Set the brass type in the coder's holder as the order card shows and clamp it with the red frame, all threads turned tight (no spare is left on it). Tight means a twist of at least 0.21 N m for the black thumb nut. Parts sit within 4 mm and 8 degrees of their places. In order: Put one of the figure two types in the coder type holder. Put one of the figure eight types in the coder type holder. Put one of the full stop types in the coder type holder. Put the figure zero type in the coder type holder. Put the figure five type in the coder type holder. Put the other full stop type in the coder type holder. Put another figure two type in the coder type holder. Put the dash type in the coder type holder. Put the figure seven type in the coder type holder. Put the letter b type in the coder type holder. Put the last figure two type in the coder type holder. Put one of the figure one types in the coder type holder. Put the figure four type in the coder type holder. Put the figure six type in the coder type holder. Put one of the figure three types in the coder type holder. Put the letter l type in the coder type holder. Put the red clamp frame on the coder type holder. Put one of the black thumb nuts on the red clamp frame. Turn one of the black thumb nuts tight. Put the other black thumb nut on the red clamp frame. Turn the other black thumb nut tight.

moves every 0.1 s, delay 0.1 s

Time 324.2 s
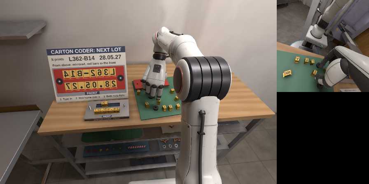C543 R523631382501600504471504405017t529533677i530580678m509562605r486557594l469556587e530548311

R503514499
R501514498
R500511497
R500506497
hold
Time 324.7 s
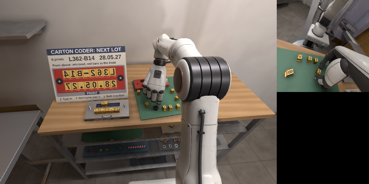C543 R524639381502600504470504405017t529533677i530580678m509562605r486557594l469556587e531549312

hold
hold
R500499500t499506500i499490497
hold
hold
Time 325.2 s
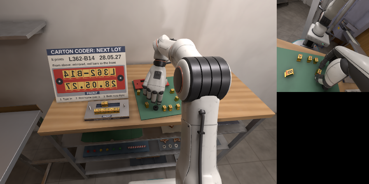C543 R524639381502600504470504405012t529536677i530575676m509562605r486557594l469556587e531549312

Rt500504499i499493497
Rt500507499i499490496
Rt501509498i500489495
Rt501512497i500488494
Rt501513497
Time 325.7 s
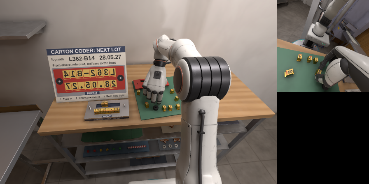C543 R524639381502600504470504405010t529535677i530572675m509562605r486557594l469556587e531549312

Rt502514498i498487494
hold
hold
hold
hold
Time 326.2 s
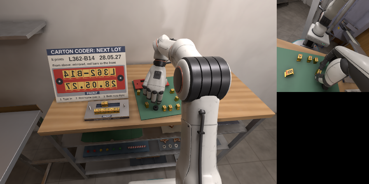C543 R524639381502600504470504405010t529536678i529572675m509562605r486557594l469556587e531549312

hold
hold
R500500498
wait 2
R501489499
R500477499500499500500
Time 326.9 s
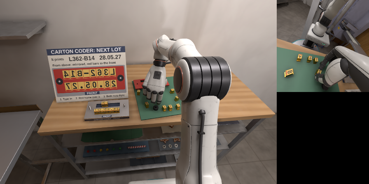C543 R524639381502600504470504405010t529536678i529572675m509562605r486557594l469556587e531549312

R496471499501494500500
R491473499501489500500
R488481499500485499500
R487489499500482499500
R487495498500481499500
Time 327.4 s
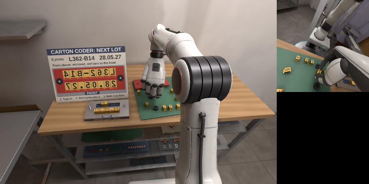C543 R520626381501600506485506401010t529536678i529572675m509562605r486557594l469556587e528547309

R487495498501481500500
R487496499501481500500
R488497499501482500500
R488497499501482500500
R488497498501481500500
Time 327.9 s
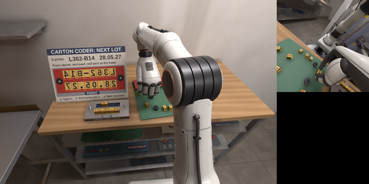C543 R513624381499600507521507403010t529536678i529571675m509562605r486557594l469556587e523547307

R488497498501482500500
R488498499500481500500
R489498499500481500500
R490498499501482500500
R490498499501482501500
